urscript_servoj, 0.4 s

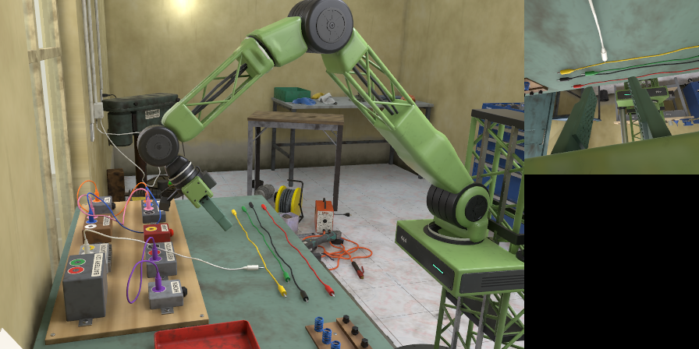R joints -11 42 88 9 87 2, 770 185 962, -62 4 -78, 7 -99 -11, 44. Torso joints 550. Base. Camera 882 1216 1374, -18 -95 -27, -98 18 2
servoj([-0.2001, 0.7336, 1.5386, 0.1657, 1.5255, 0.0330])
rq_move(147)
set_torso([0.550])
set_base([0.000, 0.000, 0.0000])

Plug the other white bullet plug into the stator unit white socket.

servoj([-0.2145, 0.8001, 1.6186, 0.2413, 1.6532, 0.1561])
